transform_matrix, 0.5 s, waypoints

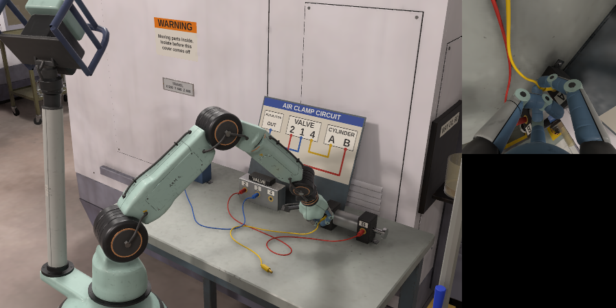R 625 -236 46, 53 0 -85, 85 0 53, 14, tips 0 28 102, 8 1 142, -8 1 141. Base. Camera -734 -939 958, 72 57 -40, 62 -78 -1
matrix: 0.001 0.846 0.534 0.625 1.000 -0.001 0.000 -0.236 0.000 0.534 -0.846 0.046; gripper: 0.014; thumb: 0.000 0.028 0.102; index: 0.008 0.001 0.142; middle: -0.008 0.001 0.141
base: 0.000 0.000 0.000

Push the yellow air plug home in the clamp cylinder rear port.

matrix: 0.001 0.850 0.526 0.634 1.000 -0.005 0.005 -0.235 0.007 0.526 -0.850 0.046; gripper: 0.018; index: -0.011 -0.003 0.130; middle: 0.012 -0.002 0.128
